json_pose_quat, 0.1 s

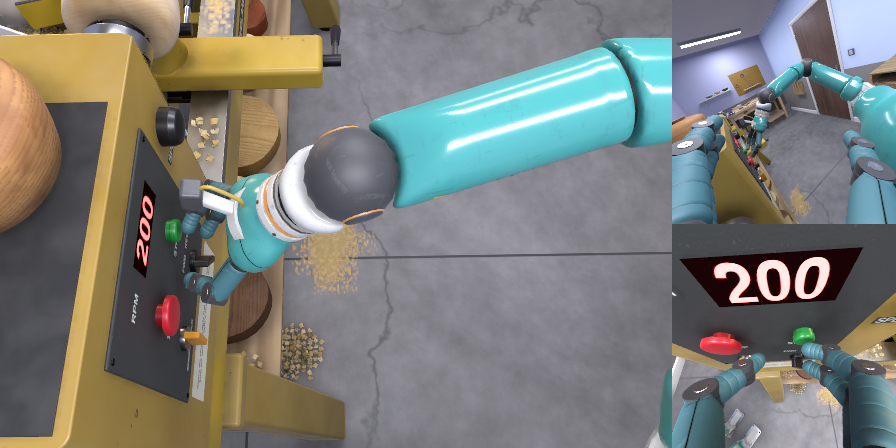R 532 -133 1125, 55 41 -73, 60 -80 0, 39, tips 0 -29 145, 12 27 143, -12 28 146. L 284 125 1313, 12 -99 -7, -90 -8 -43, 126, tips 0 75 145, 12 -74 147, -12 -74 147. Camera 279 -64 1698, 25 -29 -92, -80 -60 -3
{"right": {"position": [0.532, -0.133, 1.125], "rotation": [0.114, -0.883, -0.295, -0.347], "gripper": 0.039, "thumb": [0.000, -0.029, 0.145], "index": [0.012, 0.027, 0.143], "middle": [-0.012, 0.028, 0.146]}, "left": {"position": [0.284, 0.125, 1.313], "rotation": [0.327, 0.429, -0.594, 0.597], "gripper": 0.126, "thumb": [0.000, 0.075, 0.145], "index": [0.012, -0.074, 0.147], "middle": [-0.012, -0.074, 0.147]}}

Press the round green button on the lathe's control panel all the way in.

{"right": {"position": [0.543, -0.117, 1.127], "rotation": [0.121, -0.873, -0.315, -0.351], "gripper": 0.041, "index": [0.012, 0.030, 0.149]}, "left": {"position": [0.288, 0.130, 1.312], "rotation": [0.329, 0.429, -0.592, 0.598]}}
